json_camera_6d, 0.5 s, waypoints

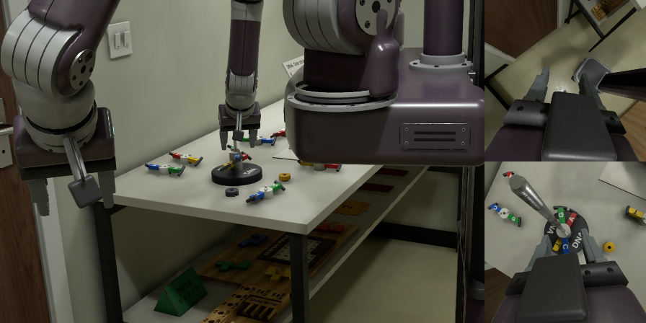R -11 -49 1694, -4 60 80, 99 -9 12, 60. L -188 39 771, -9 60 80, 97 -11 20, 60. Base. Camera 1350, -6 -95 -29
{"right": {"position": [-0.011, -0.049, 1.694], "rotation": [-0.140, -0.796, 0.589, 0.989, -0.086, 0.119], "gripper": 0.060}, "left": {"position": [-0.188, 0.039, 0.771], "rotation": [-0.208, -0.796, 0.569, 0.974, -0.113, 0.199], "gripper": 0.060}, "base": [0.000, 0.000, 0.000]}

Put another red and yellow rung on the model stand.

{"right": {"position": [0.129, -0.053, 1.724], "rotation": [-0.536, -0.734, 0.417, 0.761, -0.208, 0.614], "gripper": 0.060}, "left": {"position": [-0.188, 0.039, 0.771], "rotation": [-0.208, -0.796, 0.569, 0.974, -0.113, 0.199], "gripper": 0.060}, "base": [0.000, 0.000, 0.000]}
